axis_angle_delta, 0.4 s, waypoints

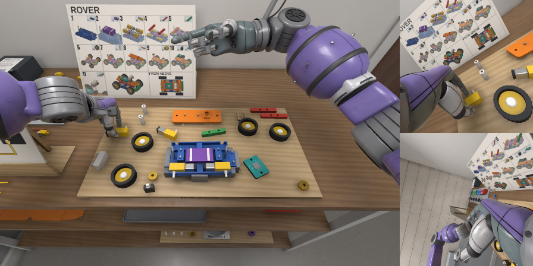R 543 14 1103, -71 67 20, 58 73 -35, 52, tips 15 1 124, 15 92 125, 7 44 75, -10 41 66. L 542 247 843, 0 0 -100, -100 -9 0, 15, tips 15 -26 124, 16 -68 125, 7 -44 74, -10 -40 66. Base. Head 0 50. Camera 179 0 1254, 64 0 -77, 0 -100 0

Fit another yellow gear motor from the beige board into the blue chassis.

right position: 0.0 0.0 0.0; gripper: 5.1; thumb: 0.0 0.0 0.0; index: 0.0 -0.1 0.0; middle: 0.0 0.0 0.0; ring: 0.0 0.0 -0.1
left position: 0.0 0.0 -0.9; rotation: 0.21 -0.52 0.83 0.1; gripper: 0.7; thumb: 0.0 -0.5 0.0; index: 0.0 0.5 0.0; middle: 0.0 0.0 0.0; ring: 0.0 -0.1 0.0
base: 0.0 0.0 0.0
